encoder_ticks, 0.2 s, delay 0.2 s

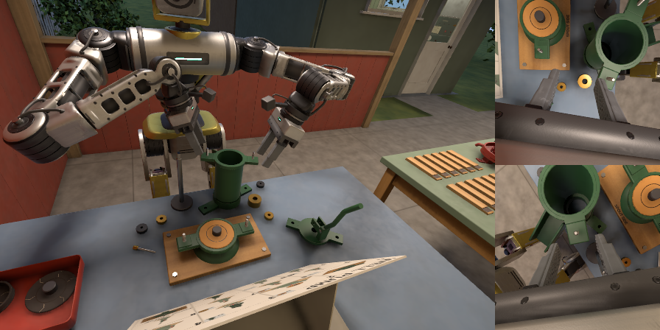R joints 65 26 -68 140 69 -96 35, 268 -6 203, 13 35 -93, 93 -35 0, 50. L joints 74 55 -68 116 102 -83 -43, 380 141 217, -7 -41 -91, -98 20 -2, 50. Torso joints 399. Base. Camera 846 -137 570, -73 36 -58, 37 92 11
2790,2347,1276,3640,2837,959,2448,50,2894,2677,1270,3366,3204,1104,1563,50,399,0,0,2048

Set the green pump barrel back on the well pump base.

2790,2347,1276,3640,2837,959,2448,50,2872,2730,1274,3463,3218,1077,1513,50,399,0,0,2048
